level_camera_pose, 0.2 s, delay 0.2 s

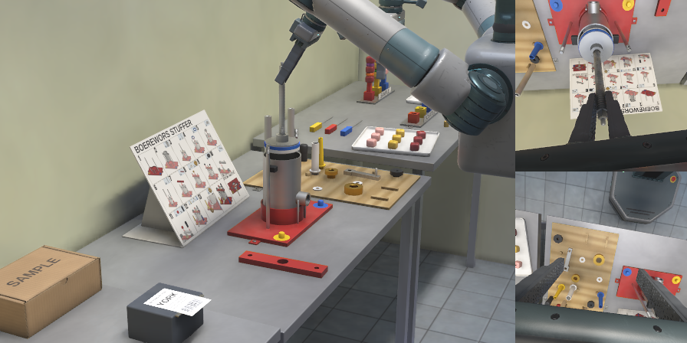R 370 499 2360, 0 100 0, -43 0 -90, 128. L 63 481 2188, -47 87 16, -33 0 -94, 16. Camera 884, 0 32 95, 100 0 0
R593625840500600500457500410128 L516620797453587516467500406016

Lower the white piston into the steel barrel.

L516622797453587516467500406001
